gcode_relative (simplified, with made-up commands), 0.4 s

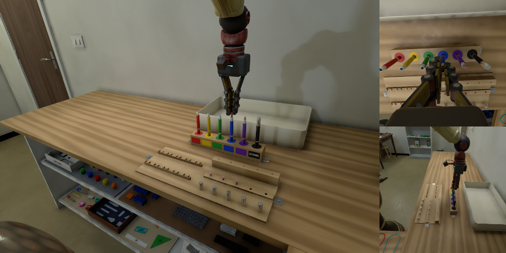R 781 -111 163, 1 0 -100, -19 -98 0, 5. Base. Camera 100 -235 436, 83 35 -44, 36 -93 -7

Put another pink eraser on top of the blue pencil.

G91 G1 X0.0 Y-0.6 Z-9.7 A0.0 B0.0 C0.0 S0.0
